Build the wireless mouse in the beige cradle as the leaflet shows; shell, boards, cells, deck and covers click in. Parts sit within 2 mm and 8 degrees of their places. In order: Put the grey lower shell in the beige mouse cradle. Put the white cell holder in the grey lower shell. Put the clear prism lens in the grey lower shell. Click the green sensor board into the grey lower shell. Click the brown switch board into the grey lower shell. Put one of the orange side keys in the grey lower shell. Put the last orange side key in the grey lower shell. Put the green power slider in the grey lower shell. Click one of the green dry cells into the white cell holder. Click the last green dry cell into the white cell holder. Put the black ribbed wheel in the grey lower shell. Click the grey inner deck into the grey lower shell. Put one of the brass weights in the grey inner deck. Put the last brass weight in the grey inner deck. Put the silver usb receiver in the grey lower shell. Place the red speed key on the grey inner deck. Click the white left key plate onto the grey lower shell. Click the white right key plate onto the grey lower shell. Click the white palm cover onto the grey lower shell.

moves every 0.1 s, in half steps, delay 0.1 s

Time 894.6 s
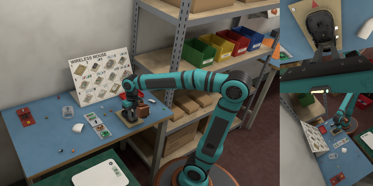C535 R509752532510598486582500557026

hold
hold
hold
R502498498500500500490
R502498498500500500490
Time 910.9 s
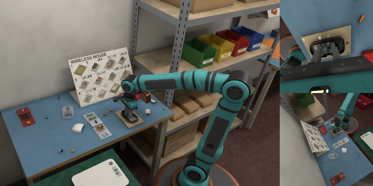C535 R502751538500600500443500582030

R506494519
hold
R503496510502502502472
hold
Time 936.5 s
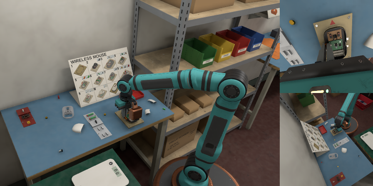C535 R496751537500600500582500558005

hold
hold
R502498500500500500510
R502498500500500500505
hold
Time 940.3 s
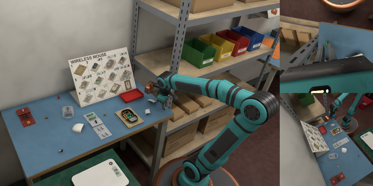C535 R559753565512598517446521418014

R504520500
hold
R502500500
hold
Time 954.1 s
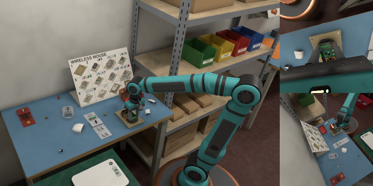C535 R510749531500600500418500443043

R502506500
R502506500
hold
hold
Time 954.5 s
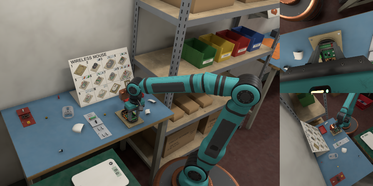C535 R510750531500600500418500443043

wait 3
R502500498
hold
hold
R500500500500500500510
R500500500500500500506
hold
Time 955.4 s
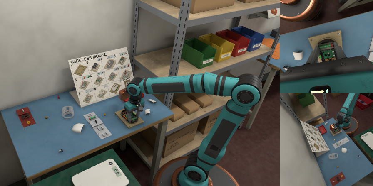C535 R510751531500600500418500443052

R502496498
R502490498
R502488498
hold
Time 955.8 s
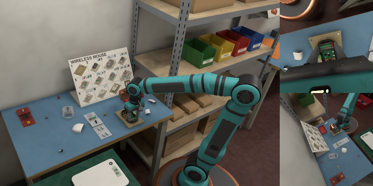C535 R510750531500600500418500443049

hold
R500496500500500500472
hold
hold
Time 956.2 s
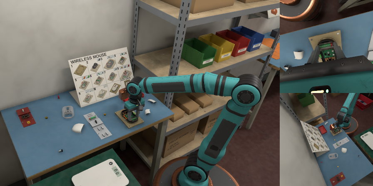C535 R509749531500600500418500443023

hold
hold
R502502500
R502510500
R502516500
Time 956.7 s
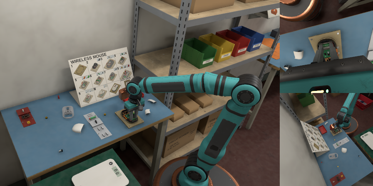C535 R509749531500600500418500443021

R502518498
R502514498
R502510498
hold
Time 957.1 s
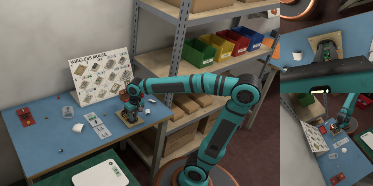C535 R509751531500600501418500443021

hold
R502494498
R500476498
R484460500
R464448500
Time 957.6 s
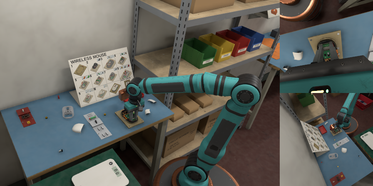C535 R509749531500600500418500443021

R424454503
R388466503
R364480504
R351492503500500500534
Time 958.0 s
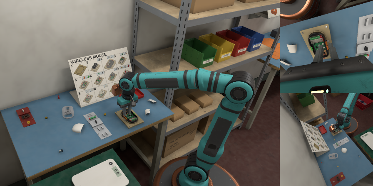C535 R493742532500600500418501443021

R350496505
R350498505
R352502505498502502500
R355508503
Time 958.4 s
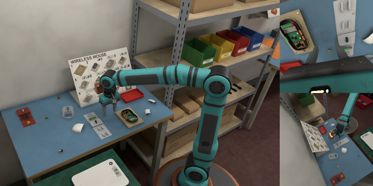C535 R468742532501600500418501443055

R378518504
R406528503
R444530500
R474524499
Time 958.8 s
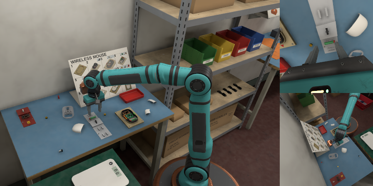C535 R450746533500600500418500443055

R494514501
hold
R502502502
hold
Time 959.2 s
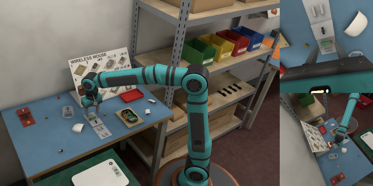C535 R449749533500600500418500443055

hold
hold
R500512498500498500500
R500526498500496500500
R500532498
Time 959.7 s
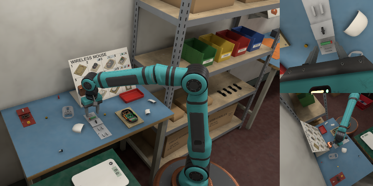C535 R449750533500600500418500443055

R502528500
R502514500
hold
hold
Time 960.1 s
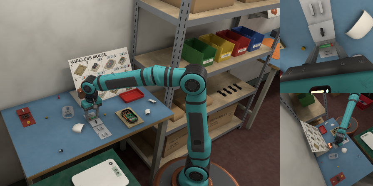C535 R449754533500600500419500442055

R502498500500500500481
hold
hold
hold
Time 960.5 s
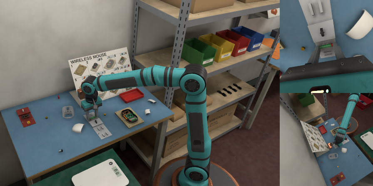C535 R449754533500600500419500442043

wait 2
R502480500500500500490
R506460499
R532444500
R566444500
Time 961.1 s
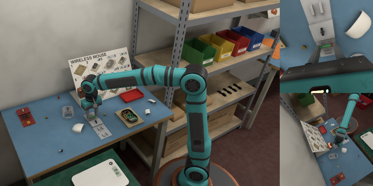C535 R449751533500600500419500442043

R611458503
R643472504
R663486503
R671494502
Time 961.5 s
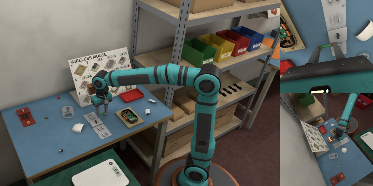C535 R466745533500600500419500442043

R671498502502502500500
R667502503
R649508503
R623516504500500498500
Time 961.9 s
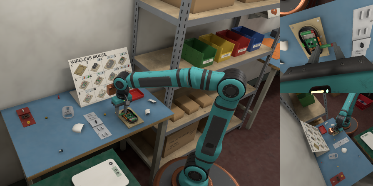C535 R497745534499600500418499443043

R581522501
R542522501
R516514500
hold
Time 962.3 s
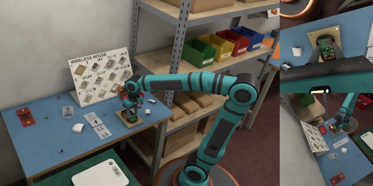C535 R508748534500600500418500442043

hold
hold
R502502498
R502506498
R502508498
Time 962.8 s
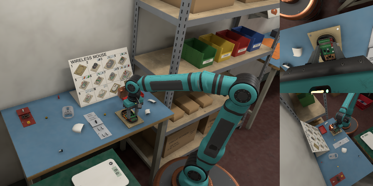C535 R508749534500600500418500442043

R502506500
R502506500
R502506500
hold
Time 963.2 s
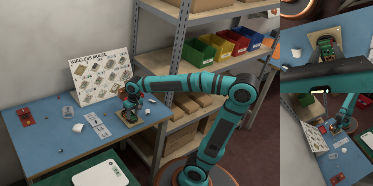C535 R508750534500600500418500442043

hold
hold
R502500500500500500510
R502500500500500500506
hold
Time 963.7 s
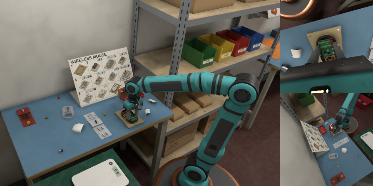C535 R508751534500600500418500442052

hold
R500496498
R500490498
R500486498
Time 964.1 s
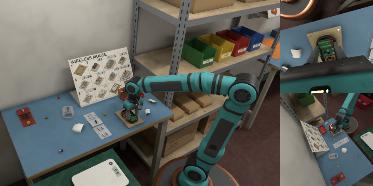C535 R508750534500600500418500442049

hold
hold
hold
R502498500500500500472
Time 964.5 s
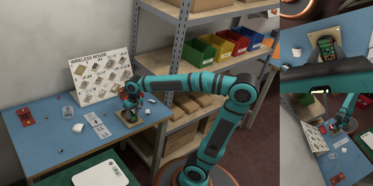C535 R508749534500600500418500442049

hold
hold
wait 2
R502506500
R502512500
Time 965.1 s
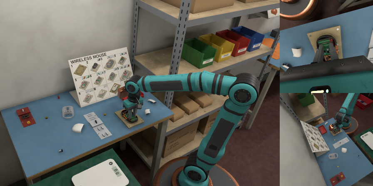C535 R508749534500600500418500442021

R502518500
R502516498
R502514498
hold
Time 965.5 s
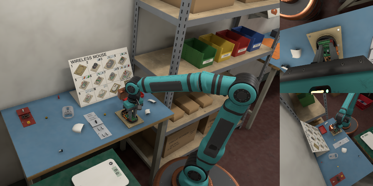C535 R508751534500600500418500442021

hold
R502490498
R498474498
R477456495
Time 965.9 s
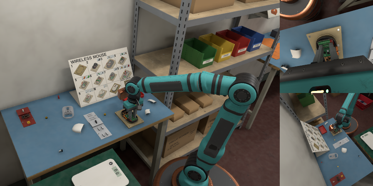C535 R508750534500600500418500442021

R451446492
R410454486
R375470480
R350484475
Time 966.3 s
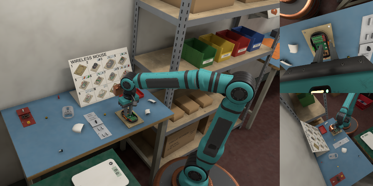C535 R498743532500600500418500443021

R342494474
R340498474
R344502474
R363510478500502502500
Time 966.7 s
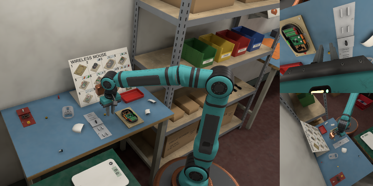C535 R469742528501600500418501442021

R389516481
R432520490
R465518494
R490514499
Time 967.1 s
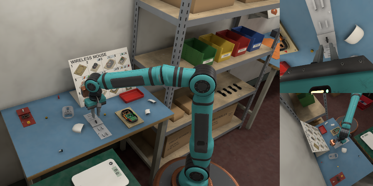C535 R454746525501600501418501443021

R500508500
hold
hold
hold
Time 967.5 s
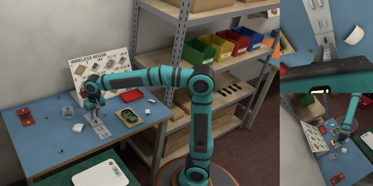C535 R454747525500600500418500443021

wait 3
R502496502
hold
hold
R509510493
R514524484500498500500
R514532484
R509528491
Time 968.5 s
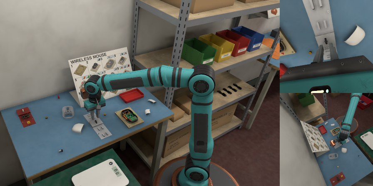C535 R455749524500600500418500443021

R504518498
hold
hold
R502498500
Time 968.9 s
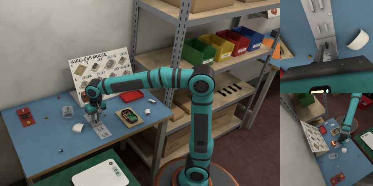C535 R456753524500600500418500442021

R502498500500500500480
hold
hold
hold
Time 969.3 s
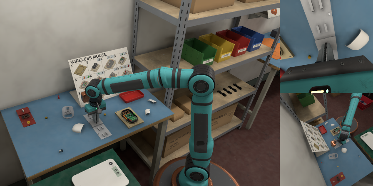C535 R456753523500600500418501442005

hold
hold
R502480500
R504462502
R519440510
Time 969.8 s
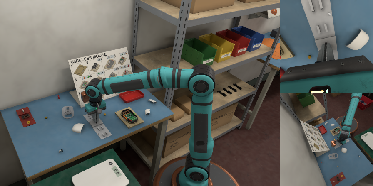C535 R456751523500600500418501442005

R541432519
R577442539
R607458554
R629478568
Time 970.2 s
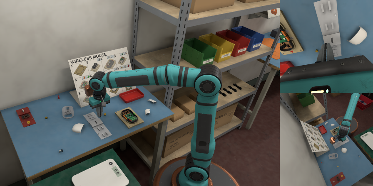C535 R463742527500600500418500442005

R637490571
R637498571
R633502567
R613508557
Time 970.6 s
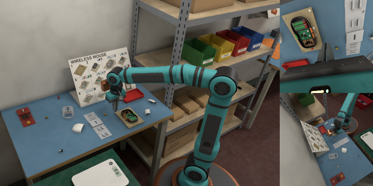C535 R488740540500600500418500442005

R588512546
R554516528
R528516515
hold
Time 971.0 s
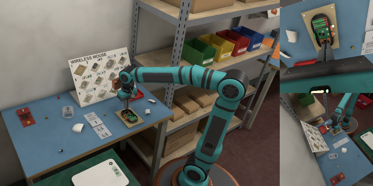C535 R499743546500600500418500442005

hold
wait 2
R502500498
R502504498
R500508498
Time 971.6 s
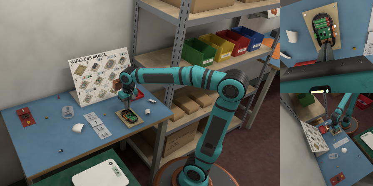C535 R499744546500600500418501442005

R500512498
R500514500
R502516500
R502514500
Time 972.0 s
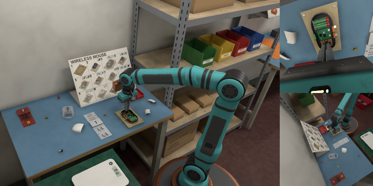C535 R499746546500600500418501442005

R502510500
hold
hold
hold
R502496498
